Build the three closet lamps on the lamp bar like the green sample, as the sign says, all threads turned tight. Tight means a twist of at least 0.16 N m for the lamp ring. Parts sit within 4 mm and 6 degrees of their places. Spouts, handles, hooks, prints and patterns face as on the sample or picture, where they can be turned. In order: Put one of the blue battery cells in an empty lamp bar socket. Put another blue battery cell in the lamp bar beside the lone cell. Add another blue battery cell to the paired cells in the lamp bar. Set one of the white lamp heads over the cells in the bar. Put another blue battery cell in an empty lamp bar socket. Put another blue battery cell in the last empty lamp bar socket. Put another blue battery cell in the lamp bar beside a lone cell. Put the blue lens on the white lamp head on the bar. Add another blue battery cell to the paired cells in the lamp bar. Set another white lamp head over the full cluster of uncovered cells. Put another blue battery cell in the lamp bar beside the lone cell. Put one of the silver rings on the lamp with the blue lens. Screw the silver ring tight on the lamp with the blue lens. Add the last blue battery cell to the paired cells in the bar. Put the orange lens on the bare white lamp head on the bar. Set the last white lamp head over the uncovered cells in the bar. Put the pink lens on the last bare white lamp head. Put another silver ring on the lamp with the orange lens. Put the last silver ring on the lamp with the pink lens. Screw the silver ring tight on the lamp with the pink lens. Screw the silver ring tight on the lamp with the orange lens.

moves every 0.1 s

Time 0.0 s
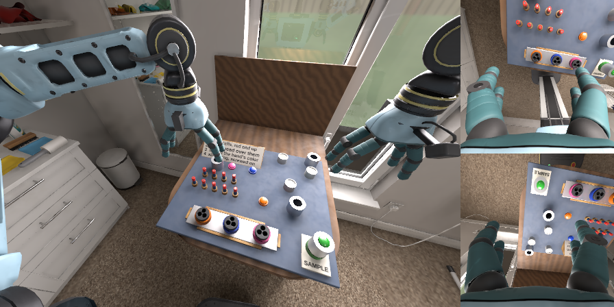C544 R572564309500600500401500513112t519434631i519566631m481566631r481434631e609511242 L476567324500600500599500487112t519566631i519434631m481434631r481566631e407525294

R499499499 L499500499
B504498502
B514493508
B528487516
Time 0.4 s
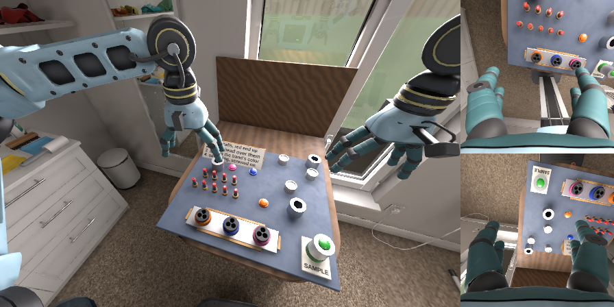C543 R572564310500600501401500513112t519434631i519566631m481566631r481434631e609511242 L476567324500600501599500487112t519566631i519434631m481434631r481566631e408526295

R503502503 B538483523
L504501505 B543481525
B540482523
R499499498 B531486518
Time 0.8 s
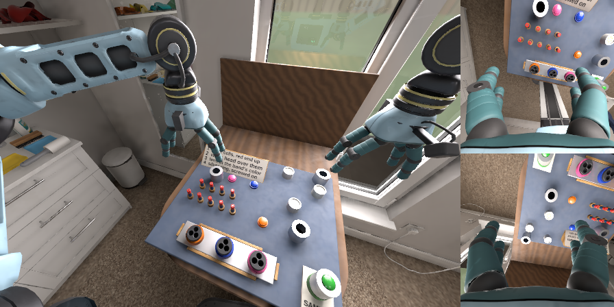C544 R572565309500600499401500513112t519434631i519566631m481566631r481434631e607510238 L476568323500600499599500487112t519566631i519434631m481434631r481566631e406525291

B517492510
hold
hold
hold
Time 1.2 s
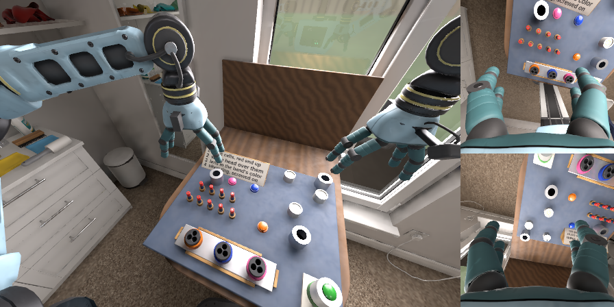C544 R571564308500600500401500513112t519434631i519566631m481566631r481434631e610511242 L476567323500600500599500487112t519566631i519434631m481434631r481566631e407525294

hold
hold
hold
hold
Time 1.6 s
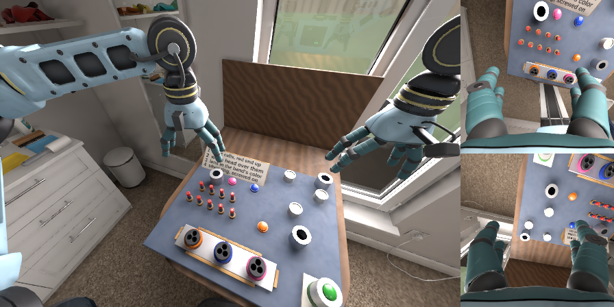C544 R572564309500600500401500513112t519434631i519566631m481566631r481434631e609511241 L476567323500600500599500487112t519566631i519434631m481434631r481566631e407525293

hold
hold
hold
hold
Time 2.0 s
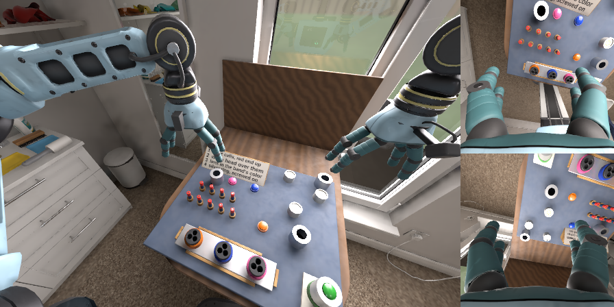C544 R572564309500600500401500513112t519434631i519566631m481566631r481434631e609511242 L476567324500600500599500487112t519566631i519434631m481434631r481566631e407525294

L500513505500504500500t500494500i500506500m500506500r500494500
L500528510500509500500t500488500i500512500m500512500r500488500
L500546516500516500500t500488500i500512500m500512500r500488500
L500557520500521500500t500489500i500511500m500511500r500489500
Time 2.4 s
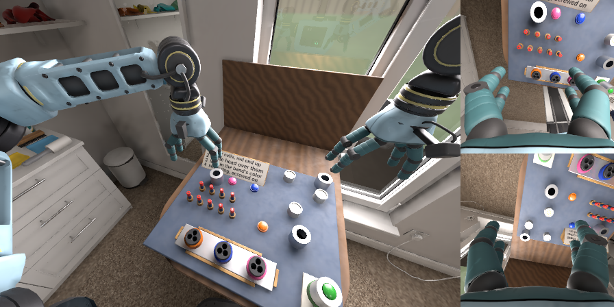C544 R572564309500600500401500513112t519434631i519566631m481566631r481434631e609511242 L477577327500600500597500476093t519554631i519445631m481445631r481555631e407529296

L500565522500524500500t500489500i500511500m500511500r500489500
L499568522501524500500t500489500i500511500m500511500r500489500e503527511
L499569520501525499500t500489500i500511500m500511500r500489500e504527510
L499569518501525499500t500489500i500511500m500511500r500489500e506527510
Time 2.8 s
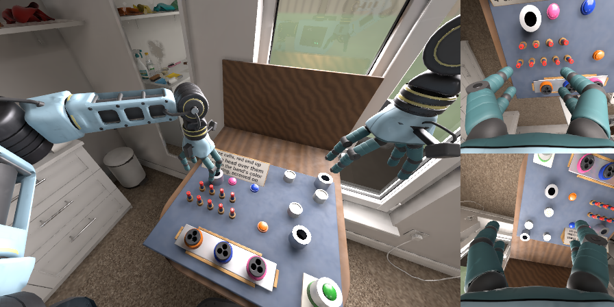C544 R572564309500600500401500513112t519434631i519566631m481566631r481434631e609511242 L477599335500600499587500451068t519541631i519457631m481457631r481543631e408538299

L499570515501525499500t500489500i500511500m500511500r500489500
L498570513501524500500t500488500i500511500m500511500r500489500
L498569510501520500500t500488500i500512500m500512500r500488500
L499564508501515500500t500489500i500512500m500512500r500488500
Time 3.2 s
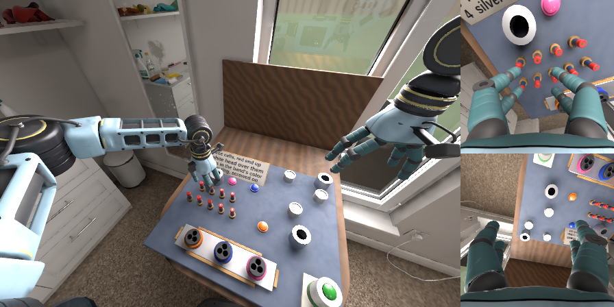C544 R572564309500600500401500513112t519434631i519566631m481566631r481434631e609511242 L476622339499600499572500430041t519527631i519469632m481469632r481531632e411548303

L499550504501509499500t500494500i500511500m500511500r500489500
L499535501t500496500i500506500m500506500r500494500
L499519500t500497499i500504499m500504499r500497499
Lt500499500r500498500
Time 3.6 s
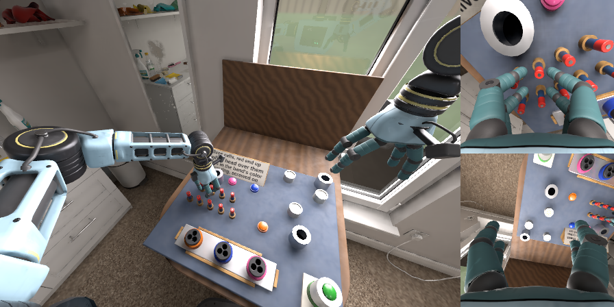C544 R572564309500600500401500513112t519434631i519566631m481566631r481434631e609511242 L476634340500600500567500426027t519521631i519478631m481478631r481523631e413554304

hold
Lr500499500
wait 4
L499498498
hold
